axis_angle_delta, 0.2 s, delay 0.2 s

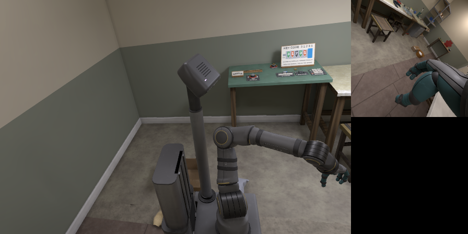R 421 69 231, 0 0 -100, 94 34 0, 49, tips 12 8 105, 20 70 105, 6 70 105. Base. Camera 62 -575 948, -23 82 -52, 97 18 -16

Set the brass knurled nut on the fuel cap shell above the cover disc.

position: 0.0 0.0 0.0; rotation: 0.25 0.97 -0.06 0.1; gripper: 4.9; thumb: 0.0 0.0 0.0; index: 0.0 0.0 0.0; middle: 0.0 0.1 0.0
base: 5.9 0.5 6.1
